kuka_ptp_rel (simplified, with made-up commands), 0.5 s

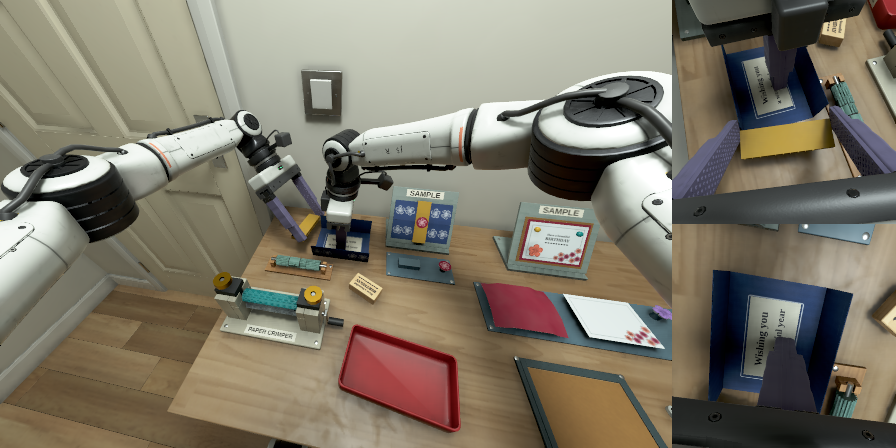R joints 104 0 -122 64 -62 69 152, 533 -2 14, 0 0 -100, -99 13 0, 0. L joints 88 15 -97 37 132 -90 94, 563 78 61, -29 -53 -80, -94 31 14, 103. Torso joints 302. Base. Head 1 44. Camera 151 2 455, 72 2 -69, 2 -100 0

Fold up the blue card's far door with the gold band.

R: GRIP(0.5)
L: PTP_REL {A1 -2.63, A2 -4.15, A3 0.11, A4 -8.28, A5 1.27, A6 -9.42, A7 1.77}
L: GRIP(98.0)
